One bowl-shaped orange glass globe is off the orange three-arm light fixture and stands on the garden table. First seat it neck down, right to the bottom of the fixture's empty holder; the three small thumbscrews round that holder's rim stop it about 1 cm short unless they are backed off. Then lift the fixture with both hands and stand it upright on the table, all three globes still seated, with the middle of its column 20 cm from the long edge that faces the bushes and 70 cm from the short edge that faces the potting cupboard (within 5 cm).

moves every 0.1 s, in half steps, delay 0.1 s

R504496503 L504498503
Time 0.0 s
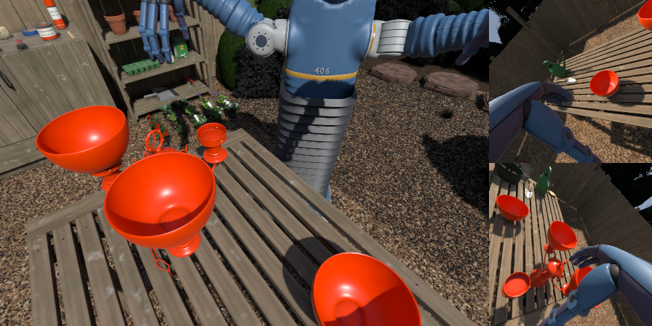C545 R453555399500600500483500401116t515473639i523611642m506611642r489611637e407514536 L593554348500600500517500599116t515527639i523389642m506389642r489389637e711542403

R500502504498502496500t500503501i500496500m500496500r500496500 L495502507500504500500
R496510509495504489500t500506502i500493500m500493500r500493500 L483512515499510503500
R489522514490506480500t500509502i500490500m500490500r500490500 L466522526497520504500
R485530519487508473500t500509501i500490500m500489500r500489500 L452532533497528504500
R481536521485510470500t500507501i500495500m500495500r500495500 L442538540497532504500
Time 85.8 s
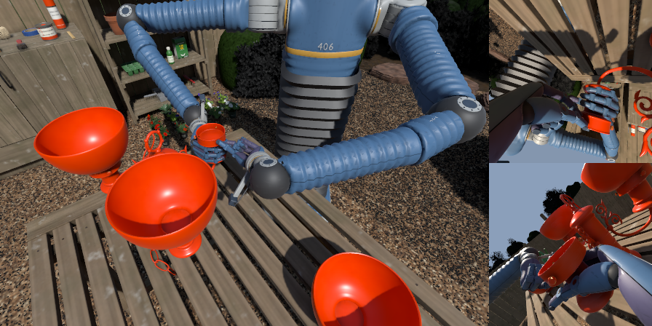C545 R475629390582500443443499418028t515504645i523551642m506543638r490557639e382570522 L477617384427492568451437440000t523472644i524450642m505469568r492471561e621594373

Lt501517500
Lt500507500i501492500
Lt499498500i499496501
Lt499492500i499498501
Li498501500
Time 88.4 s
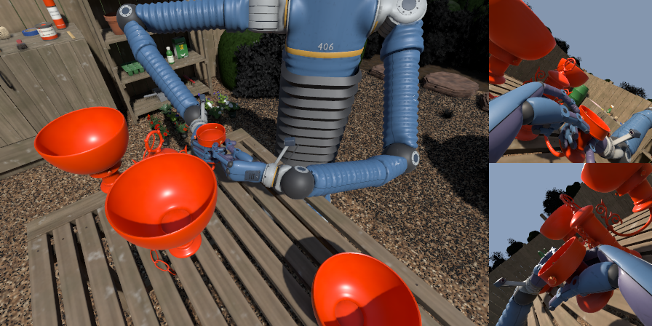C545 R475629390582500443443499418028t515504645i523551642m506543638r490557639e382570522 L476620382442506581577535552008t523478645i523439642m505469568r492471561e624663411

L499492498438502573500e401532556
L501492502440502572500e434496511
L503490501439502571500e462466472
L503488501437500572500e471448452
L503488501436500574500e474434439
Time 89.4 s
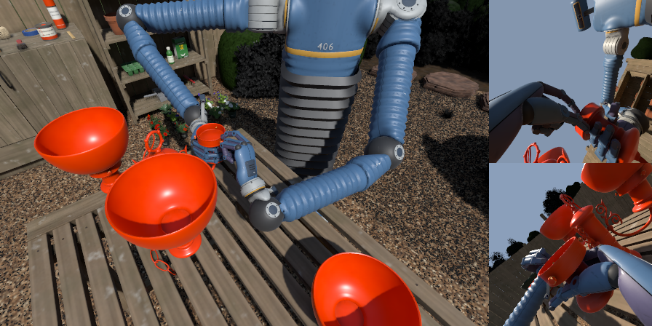C545 R475629390582500443443499418028t515504645i523551642m506543638r490557639e382570522 L475617382429510569468584456008t523478645i523439642m505469568r492471561e606639395

L506494508430502575500e478424460
L506494508430502575500e480446474
L506498508434500573500e484468486
L505496506445500561500e490482494
L506494504461502542500e494486496
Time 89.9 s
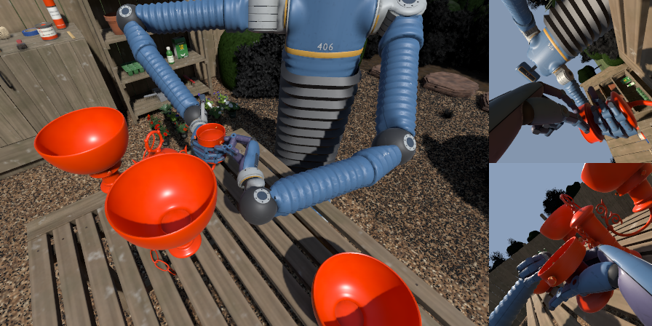C545 R475629390582500443443499418028t515504645i523551642m506543638r490557639e382570522 L476616383425501566435513425008t523478645i523439642m505469568r492471561e605628388

L504496503479500521500
hold
hold
Lt500498500i500501500
Lt500494500i501509501
Rt500512501i497488496r499498500
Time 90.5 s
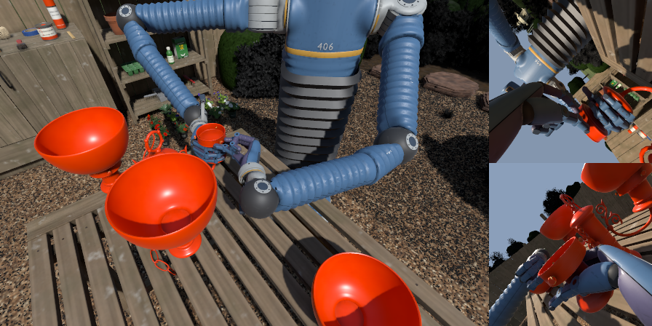C545 R475629390582500443443499418028t515504645i523551642m506543638r490557639e382570522 L476616383425500566434500425007t523477645i523440642m505469568r492471561e605627388

Li500510500
Li498512498
Li497513496
Li496515495
Lt500497500i496514493
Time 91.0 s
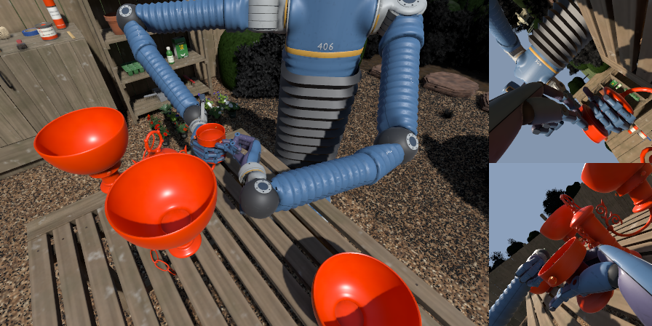C545 R475629390582501443443499418028t514503645i522551643m506543638r489557639e382570522 L476616383425500566434501425000t523473645i524450644m505469568r492471561e605627388

Lt500495500i497511494
Lt500492499i498508495
Lt499491499i499506496
Lt499489499i499505496
Li500506496
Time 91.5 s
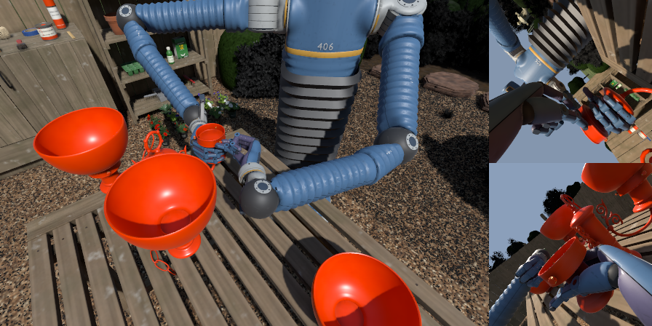C545 R475629390583501444444499417028t514503645i522551643m506543638r489557640e382570522 L476616383425500566434501425000t523471644i523450643m505469568r492471561e605627388

hold
hold
hold
L502496504508500489500
L501496502520500477500
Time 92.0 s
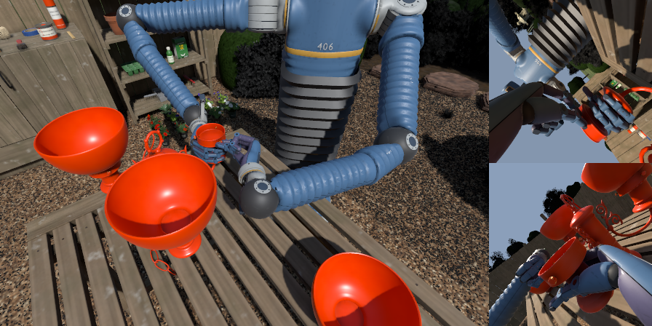C545 R475629390582501443443499418028t514503645i522551643m506543638r489557640e382570522 L476616383425500566434501425000t522470644i525449642m505469568r492471561e605627388

L500496500533500463500e485504505
L498496501542500454500
L498496501547500450500e490510507
Rr500496499 L497496499547500450500
L499496498546500448500e496528518
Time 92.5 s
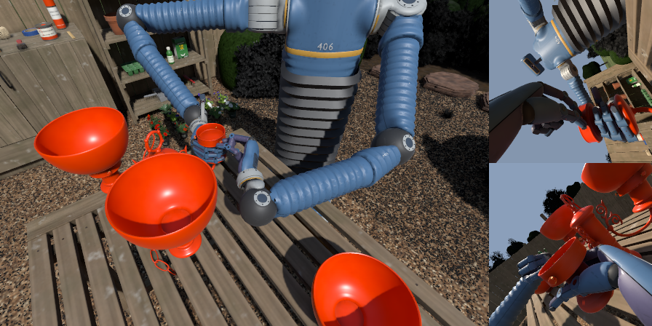C545 R475629390582501443443499418028t514503645i522551643m506543638r489557640e382570522 L475616382426506567444549433000t521469644i525449642m505469567r492471561e605630390

L499498498547500447500e497544526
L498498501548500449500e498554532
L499498498547500450500e501558538
L499498498546500448500e500564545
L500500500546498448500e505560542
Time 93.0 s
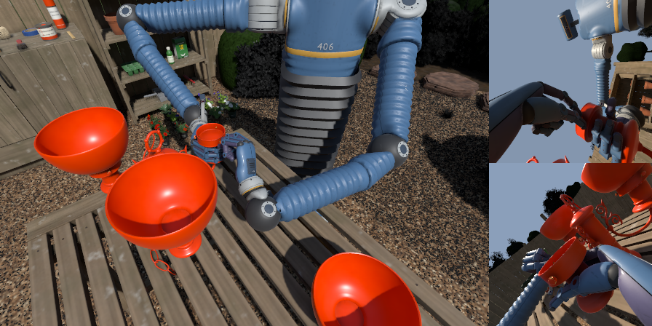C545 R475629390582501443443499418028t514503645i522551643m506543638r489557639e382570522 L475617382430511571474588460000t521469644i525448642m505469567r492471561e606640395

L500500500548498449500e510558542
L500500500548498449500e510554542
Rt502512501 L500502500546500448500e513548538
L499502503546500448500e524534526
L499502503546498448500
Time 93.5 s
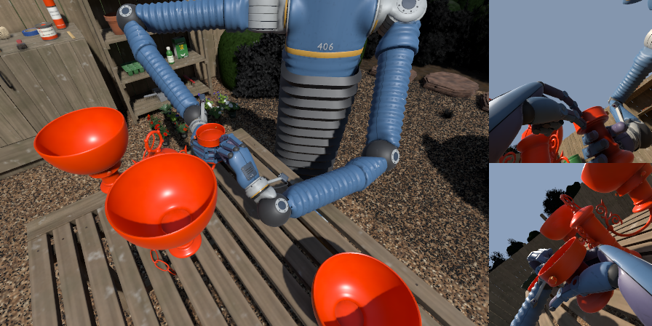C545 R475629390582501443443499418029t514503644i522551643m506543638r489557639e382570522 L475618381437512576524597504000t521469644i525449642m505469567r492471561e612656407

L501502502547498447500
L501504502547498447500t503503500i498503500
L502504504546500448500t504506501i496506501e553486480
L502502504546500448500t505507501i495508500
L501502506546500448500t503505500i496509499
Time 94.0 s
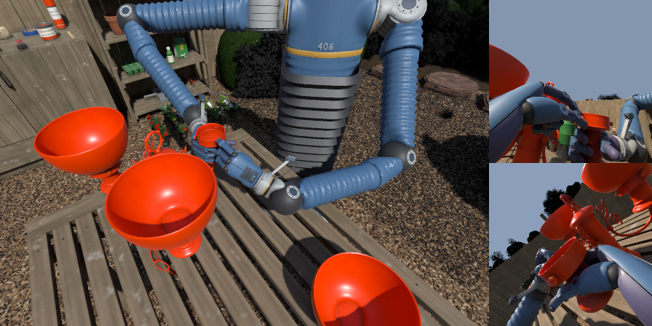C545 R475629390582501443443499418029t514502644i522551643m506543638r490557639e382570522 L475619381441508581564566540000t524473645i523449644m505469567r492471561e628653402

L502504508546498448500t499499500i498511497
L504504509545500446500t497496500i501509495e554428446
L507502510545502446500t497496500i502503497e542428450
L505500511545502446500t498496500i504498499e537408444
L507498510543500447500t498493499i504498498e532378435
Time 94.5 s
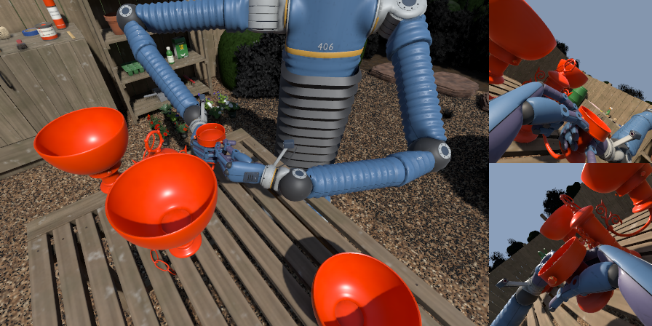C545 R475629390582501443443499418029t514502644i523551643m506543638r490557639e382571522 L475620382443500582582508557000t523474645i523451643m505469567r492471561e642634388

L506496508543500447500t499490499
L507496505545500446500t500488499i500500498e509372446
L506498504545500446500t502490499i496503499
L504496504545502446500t504492499i495507499
L504494504545502446500e479400470
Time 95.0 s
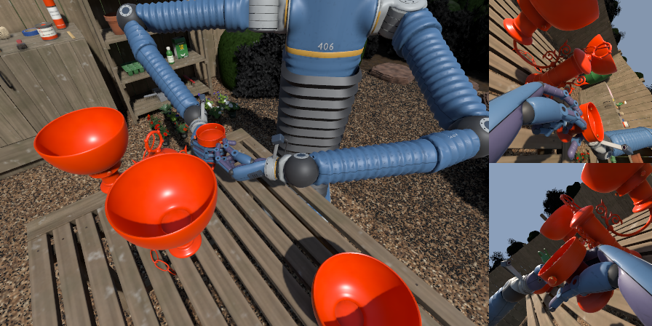C545 R475629390582501443443499418029t514502644i523551643m506543638r490557639e382570522 L477620384441493581572449548000t521469644i524448642m505469567r492471561e646602375

L504494504545502446500t503503500i499504500
L504494504545502446500t503505501i499505500e468432485
L503492505545502446500t503506500i499506499e463444489
L503490505547502445500i499507498e463464494
L504490507547502445500t501500500e458482496
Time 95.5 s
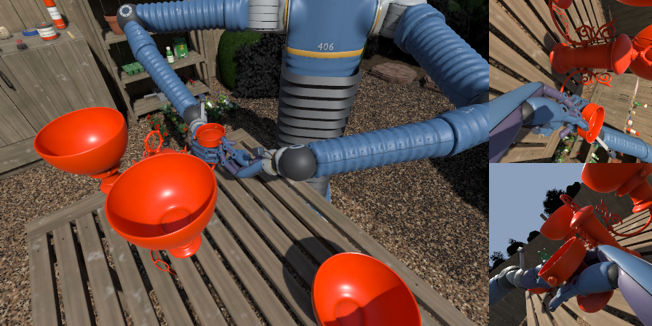C545 R475629390582501443443499418029t514502644i523551643m506543638r490557639e382570522 L477620384437488577537408516000t525475645i523452643m505469567r492471561e640586371

L505488506545502446500t498497500i500505496e457500499
L504488504546502448500t497496500i500502497e456512502
L503488505546502448500t496493500i500500498e453532505
L502488504546502448500t496491499i498501498e448540508
L502490504546502448500t497489499i497502499e446542509
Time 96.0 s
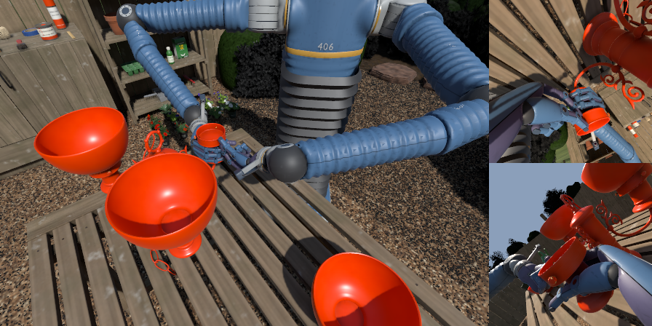C545 R475629390582501443443499418029t514502644i523551643m506543638r490557639e382570522 L478618384431489572490404475000t522473645i524450642m505469567r492471561e631589372

L502492504547502450500t500490499i497504499e445544512
L502494504547502450500t503492499i497507499e446542513
L502494504538502459500t506493499i499509499
L500496504528500470500t508495499i500510499
L502496504514500484500
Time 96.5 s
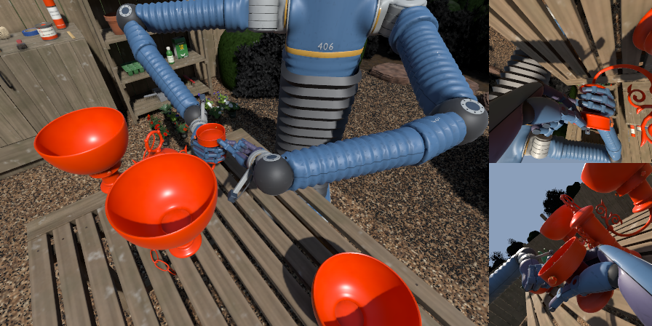C545 R475629390582501443443499418029t514502644i523551643m506543638r490557639e382570522 L477617384427492568454432443000t522470644i522449644m505469567r492471561e622595374

hold
Lt493503500i501499498
Lt487505500i502494499
Lt483506500i503492500
Lt487510500i501491500
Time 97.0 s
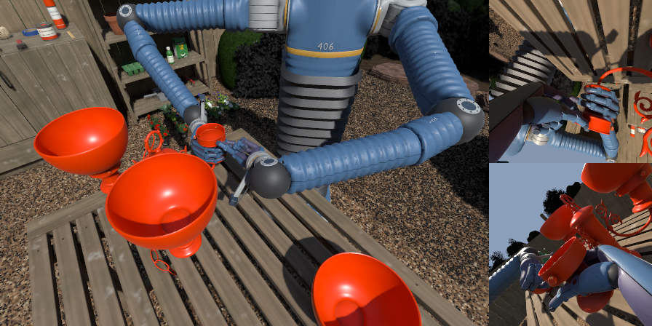C545 R475629390582501443443499418029t514502644i523551643m506543638r490557639e382570522 L477617384427493568451436440000t519473644i524447643m505469567r492471561e621595374

L501498502t499509500i500489501
Lt507504500i497487501
Lt509501500i496489502
Li498498501
Lt503499500i500505499
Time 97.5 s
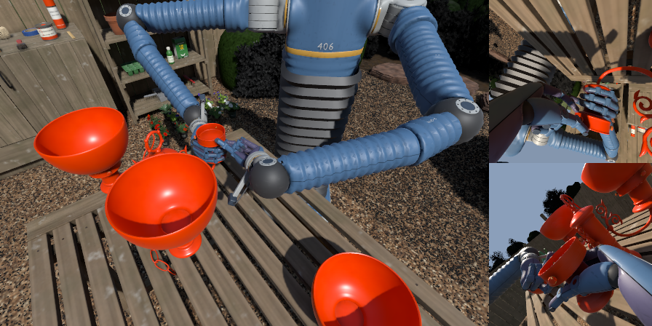C545 R475629390582501443443499418029t514502644i523551643m506543638r490557639e382570522 L477617384427493568451436441013t521479645i522431645m505470568r492471561e621595374

Li501507498
Li501505498
Li501506497
Li501504498
Li500501500
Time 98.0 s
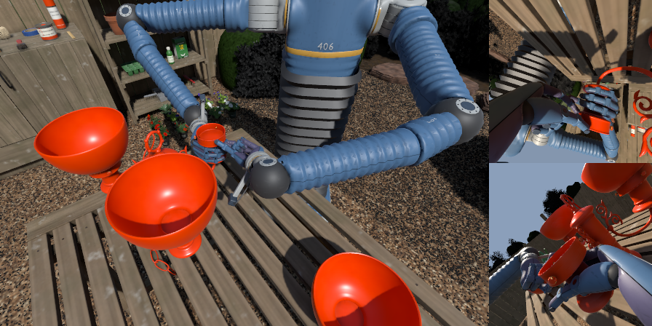C545 R475629390582501443443499418029t514502644i523551643m506543638r490557639e382570522 L477617384427493568451436441008t523478645i523439642m505470568r492471561e621595374

Li500498501
hold
Li499497501
L504496503492500511500i500499500
L504498503479500524500
L505500502462500544500
L504500500445500564500
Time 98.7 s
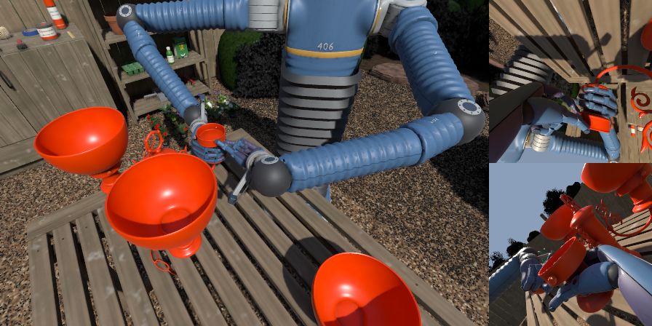C545 R475629390582501443443499418029t514502644i523551643m506543638r490557639e382570522 L477617384428492569456429445009t523478645i523438642m505470568r492471561e623596374

L504502500435500575500e551532504
Rt503513502i499489496r499496499 L504504498433500576500
L502504499433498576500
L499502498431498577500
L499502498432498579500e535582530
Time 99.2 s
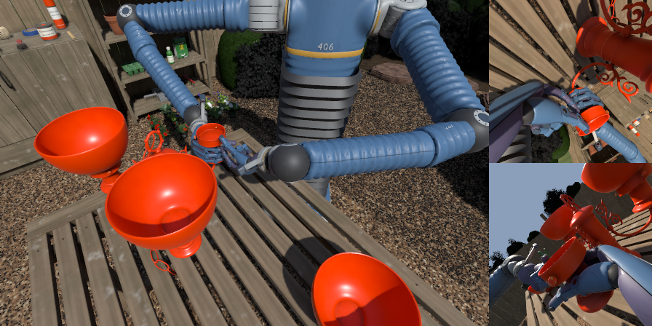C545 R475629390582501443443499418029t515503644i523551643m506543638r489557639e382571522 L478618384435488575514401496009t523478645i523439642m505470568r492471561e636606376

L499502498432500579500
L498502496434500578500
L496500497434498578500
L495498498436498577500
L496498497438498573500e457630584
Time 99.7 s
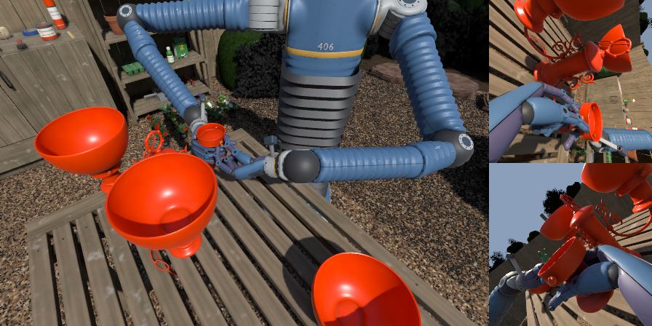C545 R475629390582501443443499418029t515503645i524551642m506543638r489557639e382570522 L477620383443495582574455550009t523478645i523439642m505470568r492471561e641638391

L496496497440500572500
L496496497440500572500
L496496500440500572500
L497492499440500572500
L500492500438500573500e394546569
